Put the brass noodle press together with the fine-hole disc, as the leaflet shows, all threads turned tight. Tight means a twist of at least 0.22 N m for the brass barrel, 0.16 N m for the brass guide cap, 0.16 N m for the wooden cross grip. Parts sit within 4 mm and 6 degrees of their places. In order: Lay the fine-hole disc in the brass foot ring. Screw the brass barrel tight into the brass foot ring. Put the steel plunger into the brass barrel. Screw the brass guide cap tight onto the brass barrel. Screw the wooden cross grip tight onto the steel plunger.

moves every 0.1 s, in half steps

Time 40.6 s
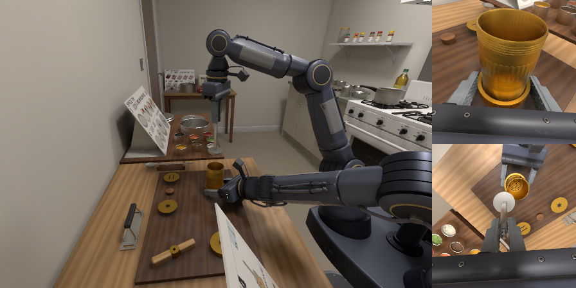C525 R500555411500600500463500407011e575519419 L499614404431543558565500576074e579546317

R504514443500418500500
R504524459498434499500
R504522478498458499500
R505512491500480500500
hold
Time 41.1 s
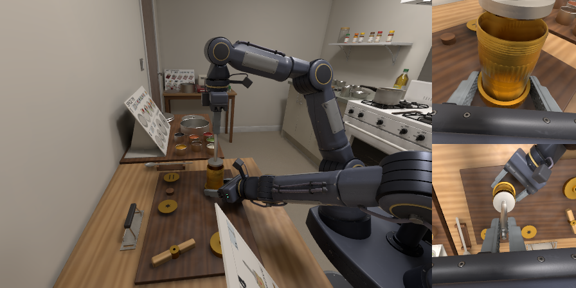C525 R500560402500600500513500401011e575518419 L499614404431543558564500576074e579546317

R502496499
hold
R502502501
R502514499
R504530499
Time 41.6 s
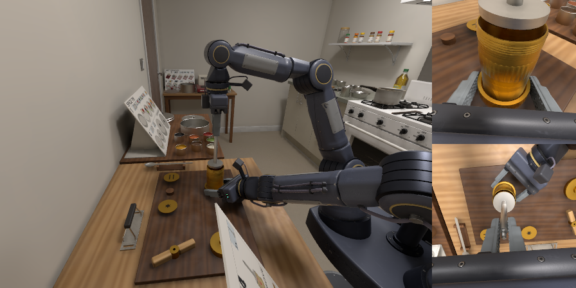C525 R500563402500600500514500401011e576518419 L499614404431543558564500576074e579546317

R504542499
R504550499
R502554499e499504512
R502552499
R502552499
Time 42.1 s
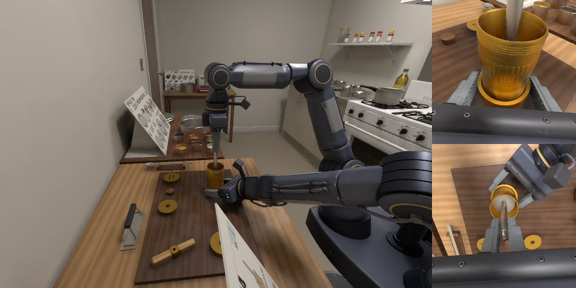C525 R500576403500600500513500401011e577519421 L499614404431543558564500576074e579546317

R504546499
R504540501
R502528499
R502518499
R502510499
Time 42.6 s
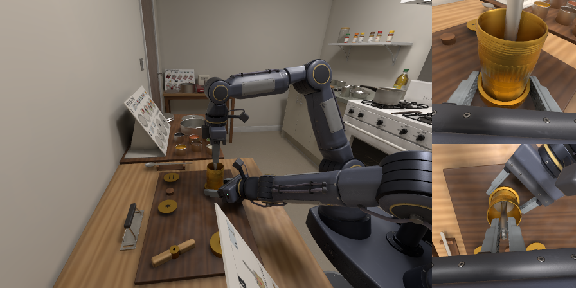C525 R500586403500600500513500401011e576519422 L499614404431543558564500576074e579546317

hold
hold
hold
R502498499500500500516
hold
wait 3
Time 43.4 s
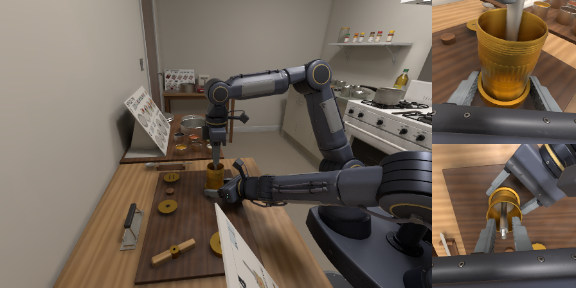C525 R500587403500600500513500401027e576519422 L499614404431543558564500576074e579546317

hold
R502484499
R502460499
R503442497500498500503
R504438495500494500500
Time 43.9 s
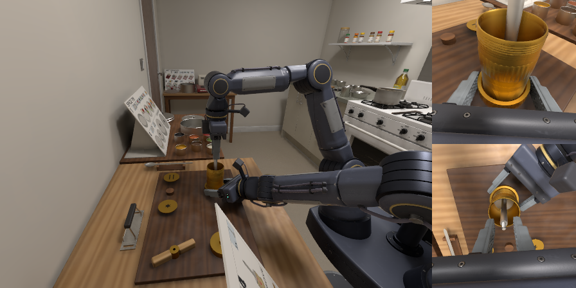C525 R500580402500600500514500401027e576519422 L499614404431543558564500576074e579546317

R503446488500486500511
R504464478500478500500
R506484458500470500513
R510502432500462500500
R511524412502454501511
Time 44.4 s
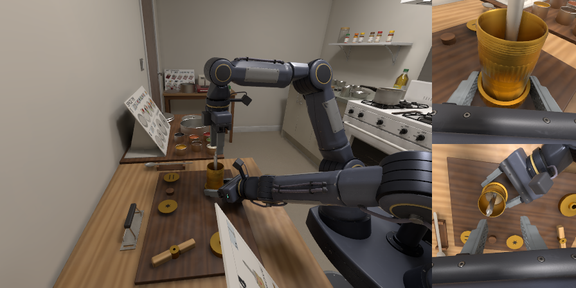C525 R501573394500600500536500407049e575519419 L499614404431543558564500576074e579546317

R512542395500450500500
R513554391500450500509
R513562391500450500500
R514568394499452502509
R514574396498452499500
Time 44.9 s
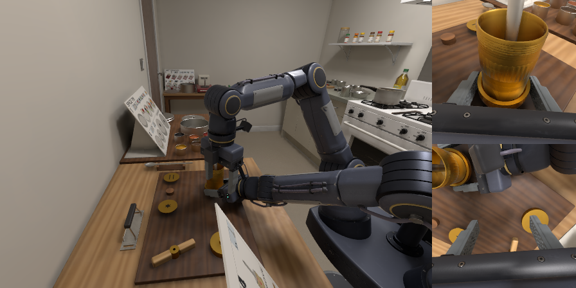C525 R504588366500600501573500432078e567521411 L499614404431543558564500576074e579546317

R512574401498452499511
R510576407500452500500
R511566428499458502509
R507552454498466501500
R505532476498476501500
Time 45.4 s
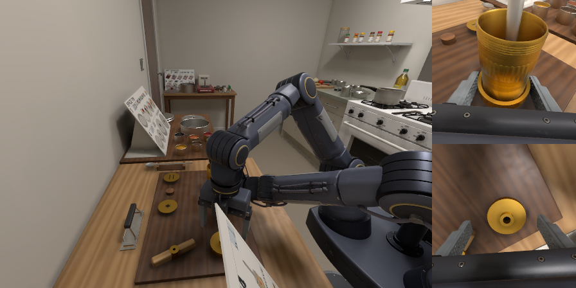C525 R506606345500600500594500466098e557528401 L499614404431543558564500576074e579546317

hold
R502500499500498500500
hold
hold
R504516499500500500495
